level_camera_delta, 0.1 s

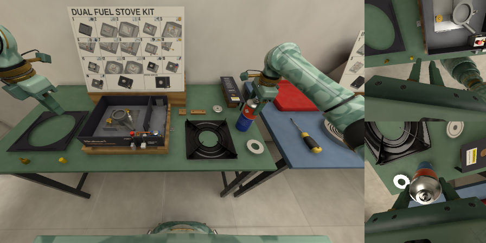R 311 391 415, 0 100 0, 6 0 100, 66. L -420 302 307, 0 100 0, 94 0 -34, 20. Base. Head 0 50. Camera 545, 0 77 64, 100 0 0

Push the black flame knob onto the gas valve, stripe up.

R500483500500500500490 L500500500 B500500500
